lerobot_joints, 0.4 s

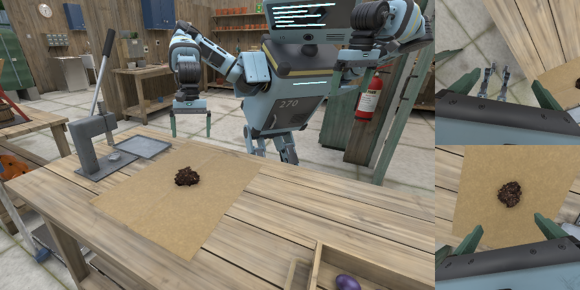R joints 66 132 -52 124 111 -56 16, 293 -557 160, 19 -5 -98, -26 -96 0, 110. L joints 151 4 -89 84 121 -96 81, 429 -48 311, 0 0 -100, 0 -100 0, 110. Torso joints 366. Camera 994 -653 464, -86 24 -45, 27 96 -1
{"right_j1.pos": 65.8, "right_j2.pos": 132.0, "right_j3.pos": -51.6, "right_j4.pos": 124.4, "right_j5.pos": 111.4, "right_j6.pos": -55.6, "right_j7.pos": 16.2, "right_grip.pos": 100, "left_j1.pos": 151.2, "left_j2.pos": 4.5, "left_j3.pos": -89.1, "left_j4.pos": 83.6, "left_j5.pos": 120.7, "left_j6.pos": -96.4, "left_j7.pos": 81.2, "left_grip.pos": 100, "t1.pos": 365.5}

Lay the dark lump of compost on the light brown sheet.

{"done": true}
